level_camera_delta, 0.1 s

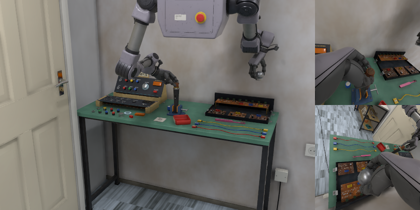R 601 490 2039, 24 97 10, -88 26 -40, 43, tips 15 17 124, 23 75 125, 5 75 125, -12 43 55, -28 40 51. L 104 546 2067, 67 69 -26, -36 0 -93, 21, tips 15 -27 124, 22 -64 125, 5 -64 126, -11 -40 65, -27 -38 59. Base. Camera 744, 0 31 95, 100 1 0

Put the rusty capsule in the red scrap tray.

R500500500500500500485t502518497i499491498m500492498r500499501l500499501 L500500499500500500485t502478493i499511497m500509495r500500498l500500498 B500500500
